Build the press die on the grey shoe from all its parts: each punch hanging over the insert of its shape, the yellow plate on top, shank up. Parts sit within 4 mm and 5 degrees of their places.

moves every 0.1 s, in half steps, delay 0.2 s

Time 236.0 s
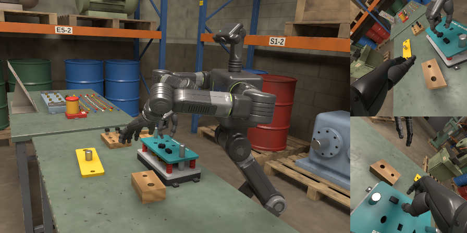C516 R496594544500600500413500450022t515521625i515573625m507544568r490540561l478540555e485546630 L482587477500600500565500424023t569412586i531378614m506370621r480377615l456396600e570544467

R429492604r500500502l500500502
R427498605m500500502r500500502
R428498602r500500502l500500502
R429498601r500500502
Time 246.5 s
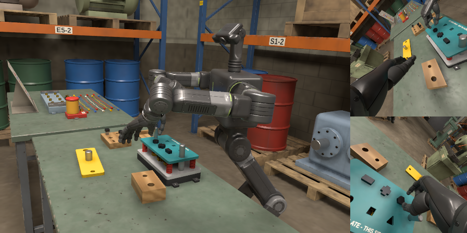C516 R484599565500600500413500452018t515524625i515570626m506545564r490542557l478541551e480549654 L482588477500600500565500424023t569412586i531378614m506370621r480377615l456396600e570544467

R426476590500550500500m500500505r500500503l500499504
R421490594500552500500r500500502
R421498594500552500500i500499500r500500502
R422500592501552502500r500500502l501500502
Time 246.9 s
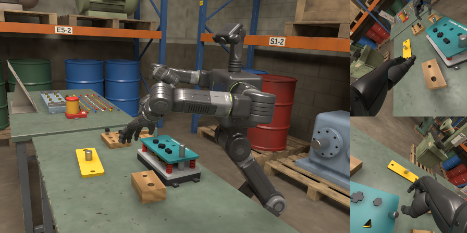C516 R471591581500600500402500481026t515518625i515576626m506543573r490540562l478539557e481546667 L482588477500600500565500424023t569412586i531378614m506370621r480377615l456396600e570544467

R422506592501554502500r500500502
R424514591500552500500r500500502
R432532584502546499500
R439548573503540501500r500500501
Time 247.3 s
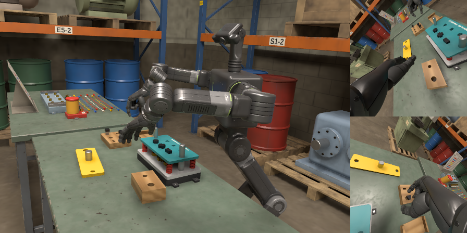C516 R454592601500600500402500520026t515518625i515575626m506543574r490540565l479539559e483547677 L482588477500600500565500424023t569412586i531378614m506370621r480377615l456396600e570544467

R455562556501530502500
R469570539501522502500
R482576526501514502500
R491578516498508501500
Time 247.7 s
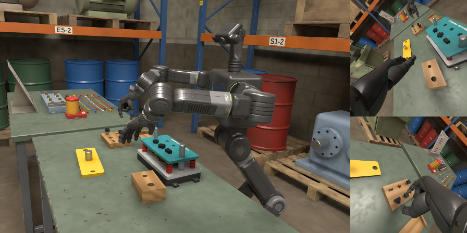C516 R442603614500600500410500545026t515518625i515575626m506543574r490540566l479539560e483553680 L482588477500600500565500424023t569412586i531378614m506370621r480377615l456396600e570544467

R496570509498504501500
R498556505
R501530502
R502510504
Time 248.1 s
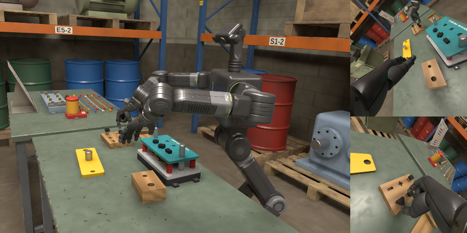C516 R440619617500600500413500550026t515518625i515575626m506543574r490540566l479539560e484560680 L482588477500600500565500424023t569412586i531378614m506370621r480377615l456396600e570544467

hold
hold
R503504501t500504500i500495500
R503512501t500506500i500493500
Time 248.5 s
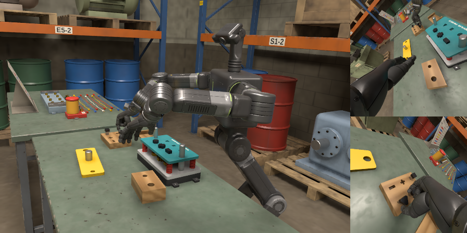C516 R440622617500600500413500550026t515518625i515575626m506543574r490540566l479539560e484561680 L482588477500600500565500424023t569412586i531378614m506370621r480377615l456396600e570544467

R503514501500498500500t500506500i500493500
R503510501t500505500i500493500
R503506501500500500500t500505500i500493500
Rt500505500i500493500
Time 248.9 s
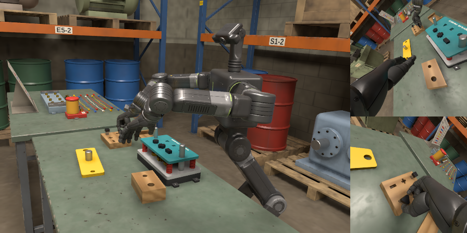C516 R440624617500600500413500549018t515523625i515569626m506543574r490540566l479539560e484562680 L482588477500600500565500424023t569412586i531378614m506370621r480377615l456396600e570544467

Rt500506499i500497499
R502498504i501492498
Rt501510497i502487496m500500497r500500498l500500498
Rt501514496i503482495r500500497
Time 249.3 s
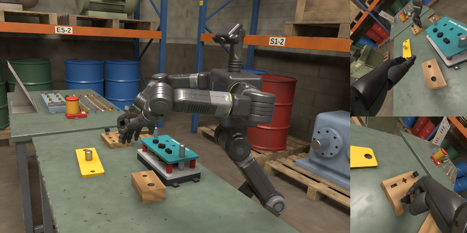C516 R440625617500600500413500549012t515527625i515565626m506543574r490540566l479539560e484563680 L482588477500600500565500424023t569412586i531378614m506370621r480377615l456396600e570544467

Rt501515496i503484495m500500497l501500497
R501496502m500500497r500500497
R503488501m500500497r500500497l501501497
R503474501m500500497
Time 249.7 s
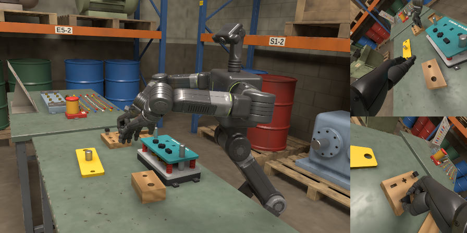C516 R440625617500600500413500549011t515527624i516563626m507544571r490540563l479539557e484563680 L482588477500600500565500424023t569412586i531378614m506370621r480377615l456396600e570544467

R503448501m500500497r500500497l500500498
R503422501m500500497l500500498
R504404500500498500500m500500497r500501497l500500498
R508398498500496500500
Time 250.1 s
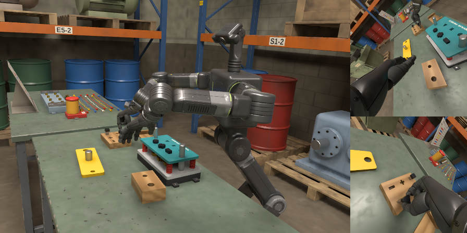C516 R440618617500600500413500549011t515527625i516563626m507544567r490540560l479540554e484560680 L482588477500600500565500424023t569412586i531378614m506370621r480377615l456396600e570544467

R516400492499492498500t502515496m500501498l500501498
R524402485499488498500
R538412473500482500500m500501498r499501499e500444491
R552422461500474500500e503442489
